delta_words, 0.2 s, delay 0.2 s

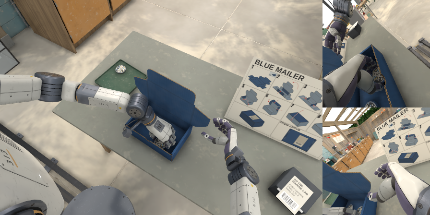R 186 740 354, -68 37 63, 68 0 73, 60, tips 15 9 124, 21 84 125, 4 84 125, -13 85 121, -27 87 109. L -8 848 340, 0 100 3, -86 -1 50, 48, tips 15 -17 124, 20 -80 126, 4 -78 125, -12 -73 122, -28 -75 109. Base. Camera 1656, -1 86 52, 100 1 0

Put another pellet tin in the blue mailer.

R right 0 close 1t501501500i500500500m500500500r500500500l500500500 L right 7 down 12 away 10 tipaway 0 close 15t501481496i499514498m500507498r500500500l500500500 B500500500
